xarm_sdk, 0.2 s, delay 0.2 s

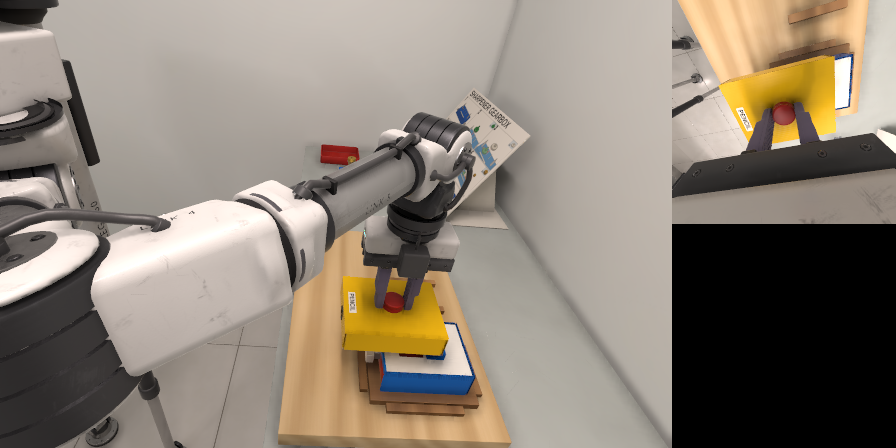R 687 146 170, -1 -1 -100, 94 35 -1, 29. Base. Camera 709 -252 546, -24 80 -56, 93 34 9
arm.set_servo_cartesian([686.9, 146.2, 170.5, -179.4, 0.4, 110.6])
arm.set_gripper_position(226)
base.move(0.0, 0.0, 0.0)

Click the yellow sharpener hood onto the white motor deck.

arm.set_servo_cartesian([742.7, 155.7, 157.8, -177.6, -0.1, 110.6])
arm.set_gripper_position(3)
base.move(0.0, 0.1, 0.0)
